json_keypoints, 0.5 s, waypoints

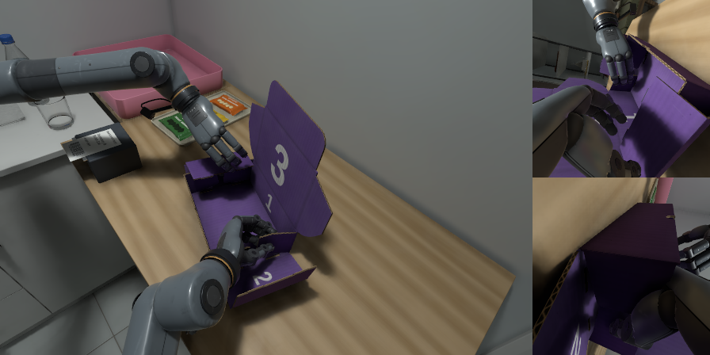R 515 -86 42, 81 -32 -49, 36 93 0, 0, tips 17 39 123, 24 54 124, 6 52 124, -13 52 120. L 587 114 105, 51 -28 -81, 36 93 -10, 50, tips 17 -15 123, 27 -85 124, 6 -78 124, -15 -79 121. Base. Camera 258 -290 551, 54 46 -70, 70 -71 8
{"right": {"points": [417.5, -48.2, 100.6, 511.5, -95.6, 42.1, 518.7, -76.9, 42.0], "thumb": [16.6, 38.8, 123.5], "index": [24.1, 54.3, 124.3], "middle": [5.6, 52.4, 124.3], "ring": [-13.0, 52.0, 120.1]}, "left": {"points": [525.6, 147.4, 202.5, 599.1, 145.9, 101.5, 574.2, 81.2, 108.3], "thumb": [17.0, -15.5, 123.5], "index": [27.1, -85.2, 124.1], "middle": [5.6, -78.3, 124.5], "ring": [-15.4, -78.6, 120.7]}, "base": [0.0, 0.0, 0.000]}

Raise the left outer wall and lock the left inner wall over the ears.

{"right": {"points": [418.5, -48.4, 97.4, 512.5, -95.8, 39.1, 519.7, -77.1, 39.0], "thumb": [17.6, 52.8, 118.5], "index": [23.1, 44.3, 120.3], "middle": [5.6, 46.4, 121.1], "ring": [-13.0, 49.0, 119.1]}, "left": {"points": [528.1, 148.7, 223.0, 595.5, 146.4, 118.3, 571.5, 84.4, 125.5], "thumb": [17.0, -15.1, 123.7], "index": [26.1, -79.1, 125.1], "middle": [5.6, -78.9, 124.8], "ring": [-15.4, -78.7, 120.7]}}
